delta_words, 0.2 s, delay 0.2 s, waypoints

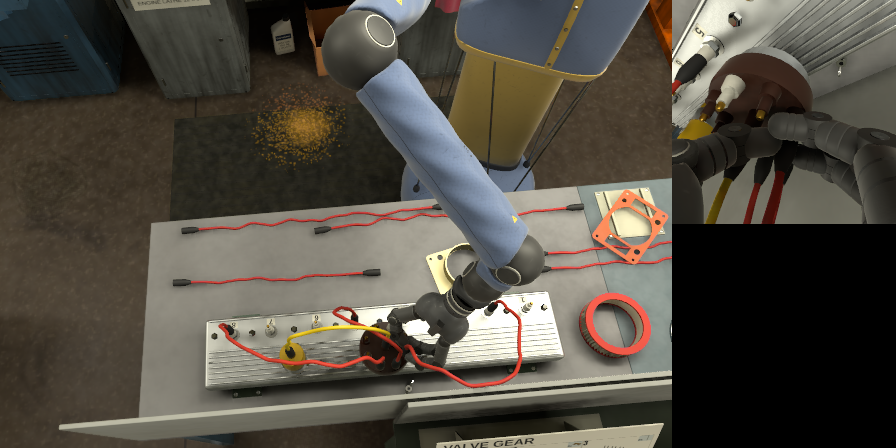R 111 1165 234, -49 82 -29, 74 21 -64, 0, tips 0 -13 158, 15 -3 156, -15 17 162. Base. Camera 1350, -3 91 41, 100 3 0

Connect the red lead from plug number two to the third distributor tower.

R up 5 near 1 tipaway 1 open 14t500490501i500515502m500508499 B500500500
